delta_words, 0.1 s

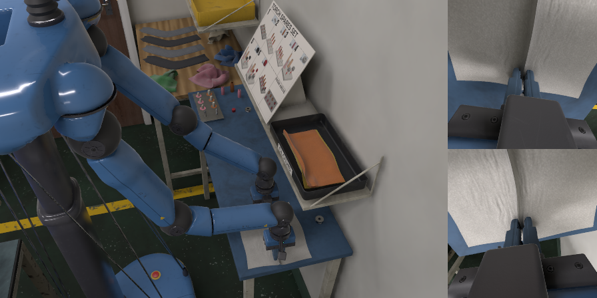R 135 1183 752, 0 100 0, 99 0 16, 9. L 103 1183 943, 0 100 0, -99 0 -17, 9. Base. Camera 1196, -3 68 74, 100 4 0

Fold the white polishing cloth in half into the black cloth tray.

R right 1 down 3 tipaway 0 close 2 L left 1 down 3 away 1 tipaway 0 close 2
